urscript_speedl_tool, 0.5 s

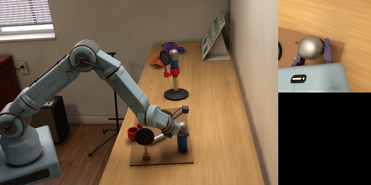R 115 748 1137, 70 66 27, 35 0 -94, 45. Base. Camera 851, -4 43 90, 100 10 0

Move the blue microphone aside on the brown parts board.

speedl(in_tool([-0.006, 0.001, 0.006, 0.00, 0.00, 0.00]), a=5)
rq_move(139)
set_base([0.000, 0.000, 0.000])
